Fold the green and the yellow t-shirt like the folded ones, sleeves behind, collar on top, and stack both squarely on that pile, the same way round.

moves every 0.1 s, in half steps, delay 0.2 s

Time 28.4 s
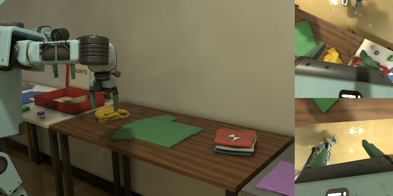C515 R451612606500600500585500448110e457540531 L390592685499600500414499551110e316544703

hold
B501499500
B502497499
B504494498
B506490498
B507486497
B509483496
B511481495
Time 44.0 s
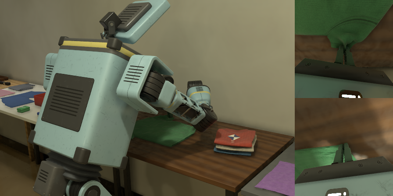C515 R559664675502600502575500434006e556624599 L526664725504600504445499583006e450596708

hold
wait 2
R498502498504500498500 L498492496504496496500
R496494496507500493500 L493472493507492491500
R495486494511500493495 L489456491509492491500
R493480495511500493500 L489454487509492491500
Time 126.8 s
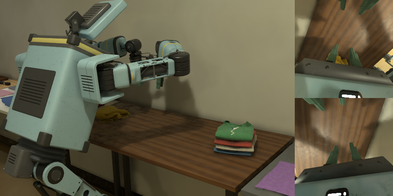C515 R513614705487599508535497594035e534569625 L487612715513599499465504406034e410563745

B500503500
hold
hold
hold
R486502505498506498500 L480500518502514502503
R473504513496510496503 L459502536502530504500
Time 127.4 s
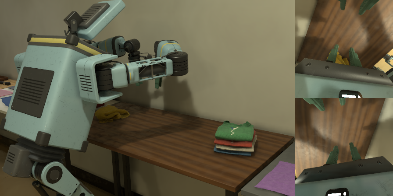C515 R512614706487599508535497594035e532569626 L485612716513599499465504406034e408563747

R468504517495510494500 L452504543503534506500
R469504515495512494500 L454504541503534506500
R471506513495512494500 L458504540503536506500
R471508513495512494500 L458504540503536506500
R469508513495512494500 L457506538503534506500
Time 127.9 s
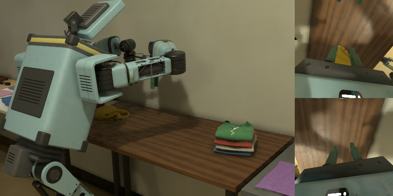C515 R506615709491599506543498590038e530568632 L476612724509600499444504417037e400564752

R467510513495512494500 L459506538503534506500
R469510513497512494500 L461508538503534506500
R471510513497512494503 L463508536503534506503
R471510513495512494500e482492526 L465508536503534506500
R471510513496512496500e481492528 L465506536502536504500
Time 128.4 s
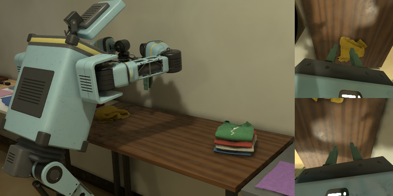C515 R497617713497600503553499585038e526568639 L465614735503600499420502440037e390566757

R469512513498510498500 L465508534502536502500
R471514513500510498500 L467508533502536502500
R471516513500510500500 L469510531500536502500
R471514513500510500500 L471510531500536500500
R471516511500510500500 L473512533500534500500
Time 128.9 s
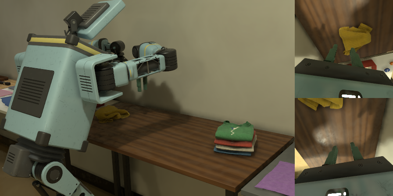C515 R489620716500600500561500579041e521567646 L455616744500600500405500470040e381568761

R471516511500510500500 L473514533502536500500e465504507
R471518513500510500500e484506520 L473514533502536500500e468502505
R471520513500510500500e484502518 L475514531500536500500
R471518513500510500500 L477514532500536500500
R473526511500510500500 L477520530500536500500
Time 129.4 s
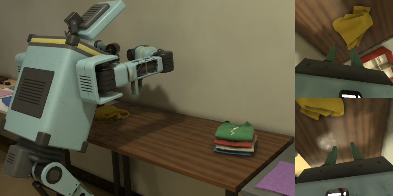C515 R481625719500600500569500573041e517570652 L447620753500600500400500504040e372570763

R471522513502508500500 L479516530500536500500
R471522511500508500500 L479518528500536500500
R471524511500510500500 L481520528500536500500
R475524510500510500500 L482518526502534500500
R484516506 L489510515502520500500
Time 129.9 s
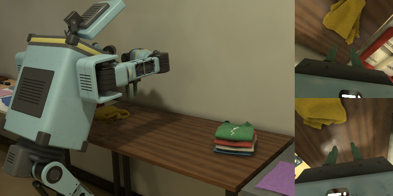C515 R473631723500600500575500566041e512572657 L441624761500600500407500537040e365573763

L497502506500506500500
hold
hold
R494504503500514500497 L498502502498490498500
R490508505500530500500 L496502504496478498500
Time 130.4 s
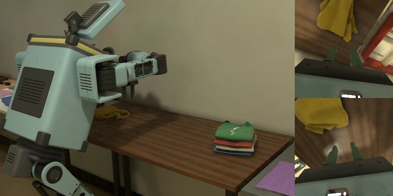C515 R470634724500600500578500563041e510574659 L439626765500600500414500551040e362574764

R489512507500534500500 L494502505494472497500
R490512505500534500500 L494504503494472497497
R490514505500534500500 L496504502494474497500
R490514505502534500500e493502507 L498504504496474496500
R488512505502532500497e493500507 L498506504496474496500e488498499
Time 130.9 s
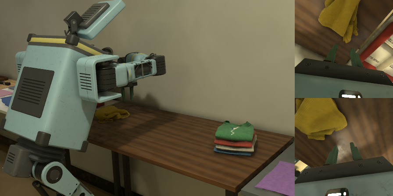C515 R468636725500600500590500543038e508576660 L438627765502600496406504535037e360575764

R489512507500532500500e491504507 L496508502494474497500
R491514507500534502500 L498506500494472497500
R493514507500534500500 L498508500494472497497
R491514507500534500500 L500508500496474496500
R491516507500534500500 L500508500494474499500
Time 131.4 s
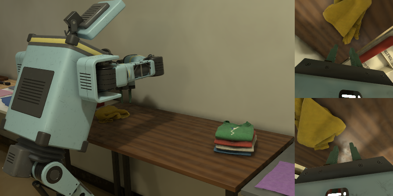C515 R465640727500600500599500513035e506577662 L437629766507599492401508510037e357576764

R491516507500534500500 L500510500492472499500
R493516507500532500500 L500510500490470497500
R493518507500532500500 L500512500490468497500
R491518507500532500500e490504505 L502512500488468497500
R491518507500532500500 L504516498488470499500
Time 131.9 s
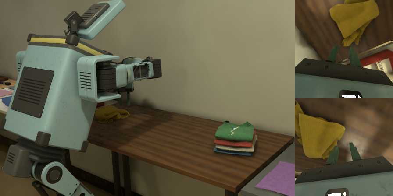C515 R463644729500600500598500481035e503580664 L437631766512599488402510483034e354578763

R493516509502534500500 L504516498490470499500
R493520507502534500500 L506518495490468497500
R493518507500532500500 L504518496488468497500
R491520507500532500500 L504520496488470497500
R491518507500530500500 L506518495490472499500
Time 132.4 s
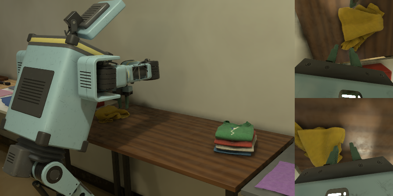C515 R461649731500600500587500451035e500583666 L438635765518597483412508454034e352581763

R494512505500520500500 L504512496494482499500
hold
L500500500
L500500500500500500500
hold
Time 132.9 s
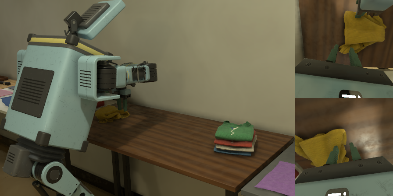C515 R459653732500600500575500434035e498586667 L439639764523595480423506437034e350583763

L500500500
hold
R502502498502500502495
R504506496509500509500
R503512492514500517495e541512470
R503514492516500521500
R499516494516500521500
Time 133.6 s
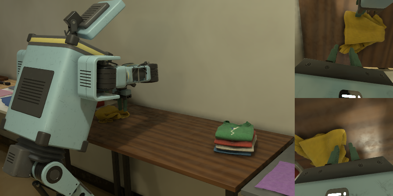C515 R459653732497600503575504434030e500587665 L439639765523595480423506437034e350583763

R500516498513500515500
R500518500507500509500
R498518502505500506500
R496522502504500504500
R496522504504500504500
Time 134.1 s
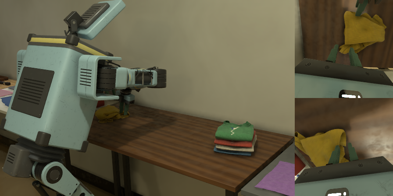C515 R460657731483597515573523436026e509592658 L439639764523595480423506437034e350583763

R496520504502500504500
hold
R498502500
hold
hold
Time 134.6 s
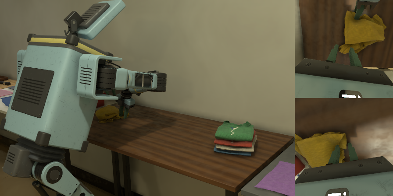C515 R459662731479596518572527437026e509596657 L439639765523595480423506437034e350583763

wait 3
R500504500
R500506500500500500493
R498506502
R496506502500500502488
R496504504
R496502504500500500493
hold
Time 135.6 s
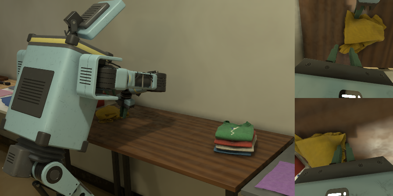C515 R458663731479596518572527437013e508596657 L439639764523595480423506437034e350583763

R496500502500500500495
R496500502
R496502502
hold
hold
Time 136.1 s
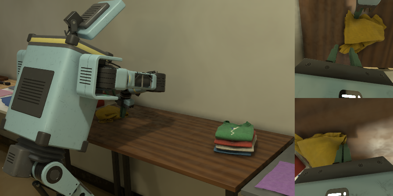C515 R458663732479596518572527437002e507596658 L439639764523595480423506437034e350583763

hold
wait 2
L501518492503494506500e508496501
L504538482503488510500
L506544477505486512500
L502540484505484512500
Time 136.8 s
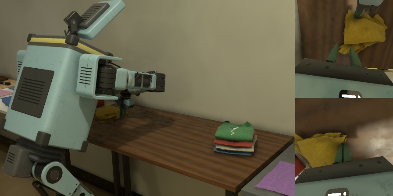C515 R457663732479596518572527437002e507597658 L439642763521596481425504434034e351583763

L503536488505484512500
L503534490505486512500
L501528494505492508500
L502524496502498504500
L502524496502500502500
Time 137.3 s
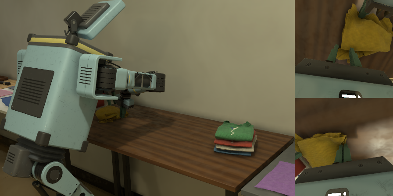C515 R457663732479596518572527437002e507597658 L440652759513598489434500425034e357585763

L502522498502500502500
L502518498502500502500
L502516500502500502500
L500510500500500502500
hold
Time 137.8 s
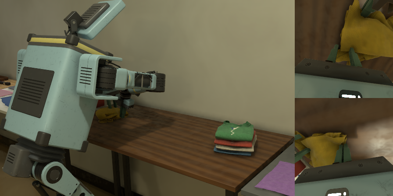C515 R457663732479596518572527437002e507597658 L440657758511599491434500425034e359588763

hold
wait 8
L498500500500500500493
L498500498500500500486
L495500494
L495500494500500500490
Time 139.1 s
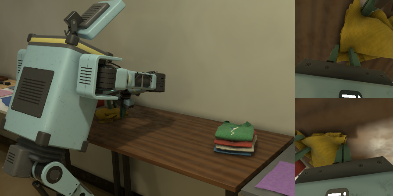C515 R457663732479596518572528437002e507597658 L440658758510599490434500425024e359588763

L495502494500500500490
L498502496500500500497
L498502496
L495500494
L495500494
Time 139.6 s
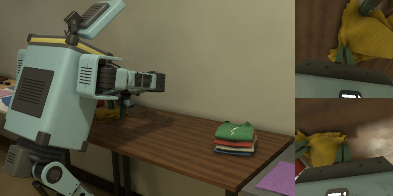C515 R457663732479596518572528437002e507597658 L439658757510599491434500425007e358588763

L496500496500500500495
hold
hold
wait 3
R508498497502488496500 L502496500
R518494494503476494500 L502492500502500502500
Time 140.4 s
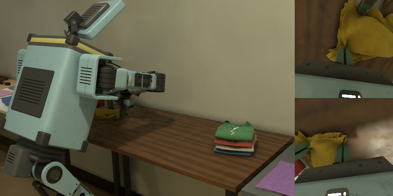C515 R457663732479596518572528437002e507597658 L438658756510599491434500425004e357588763

R521492492503470494500e512484495 L502488500
R521490492503470494500 L502488500
R522486494503472492500 L500486502500500502500
R519486492503472492500 L500484500
R519484492503472492500 L502482500502500502500
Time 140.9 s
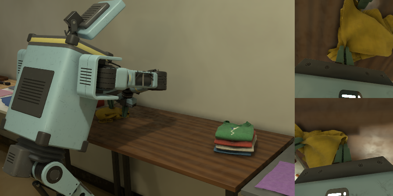C515 R461662731480597516585525453002e509594657 L439656756510599492434500425004e358587763

R519484490501472494500 L502484500
R519482490501472494500 L502482500
R519482490503470492500 L502480500502500502500
R517480488501470492500 L500480498
R519480486499470492500 L500480496502500502500e504484502
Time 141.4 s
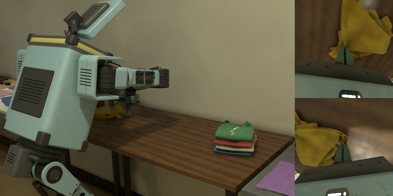C515 R467657728483598514596520478002e512591655 L439652756508599492434500425004e358585763

R521476488499470494500 L502478498e504482502
R521472488501470494500 L502474498502500502500
R519470486501470492500 L502474496
R519470486499468492500e510470495 L502472496502500502500
R519466488499468492500 L502472496502500504500
